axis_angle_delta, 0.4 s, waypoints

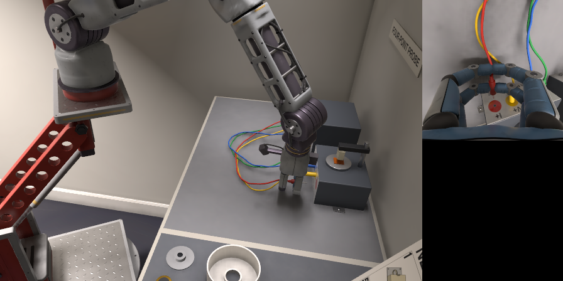R 634 -430 40, 14 23 -96, 55 79 27, 0, tips 19 -6 130, 18 5 130, -18 10 129, -18 -11 129. Base. Camera 172 -1034 675, 30 77 -56, 94 -35 1

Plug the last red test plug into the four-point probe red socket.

position: 1.0 -0.6 0.1; rotation: 0.72 0.69 -0.03 1.1; thumb: 0.0 1.7 -1.4; index: 0.0 -2.7 -2.4; middle: 0.0 -2.7 -2.0; ring: 0.0 2.7 -2.0
base: 0.0 0.0 0.0
